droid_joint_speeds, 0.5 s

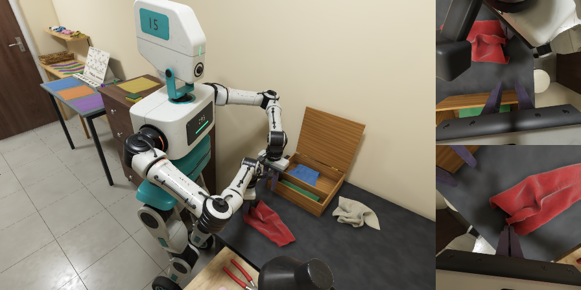R joints 71 12 -98 102 70 -83 67, 345 7 13, -1 0 -100, 43 -90 0, 2. L joints 78 39 -91 110 78 -85 -33, 408 142 75, 0 0 -100, -96 26 0, 34. Torso joints 374. Base. Camera 543 -704 883, -35 74 -58, 91 42 0

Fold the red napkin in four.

[0.07, 0.03, 0.04, 0.11, 0.07, -0.07, -0.06, 1.00, -0.01, -0.01, 0.00, 0.00, -0.01, 0.00, 0.01, 0.74, 0.000, 0.000, 0.000, 0.000]
